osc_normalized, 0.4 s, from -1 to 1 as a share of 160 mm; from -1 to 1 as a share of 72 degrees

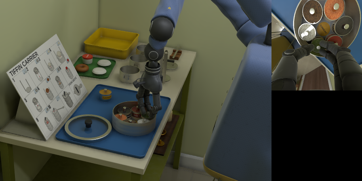R 475 -13 66, 0 0 -100, 88 -48 0, 15, tips 0 -19 176, 15 18 178, -15 19 178. Camera -228 1413 1011, 42 -77 -47, -86 -50 6

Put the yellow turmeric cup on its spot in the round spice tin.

[0.101, -0.027, 0.220, -0.004, 0.003, -0.013, 0.86, 0.000, 0.027, -0.007, 0.000, -0.021, -0.002, 0.000, -0.028, -0.002]
